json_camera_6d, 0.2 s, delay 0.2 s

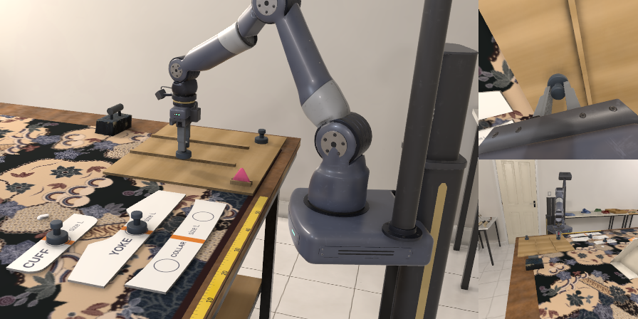R -160 -42 1641, -4 94 35, 25 -33 91, 25. Base. Camera 614, 4 -94 -35
{"arm": {"position": [-0.160, -0.042, 1.641], "rotation": [-0.967, -0.127, 0.219, 0.250, -0.327, 0.911], "gripper": 0.025}, "base": [0.000, 0.000, 0.000]}

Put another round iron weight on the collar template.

{"arm": {"position": [-0.158, -0.007, 1.545], "rotation": [-0.967, -0.127, 0.219, 0.249, -0.324, 0.913], "gripper": 0.000}, "base": [0.000, 0.000, 0.000]}
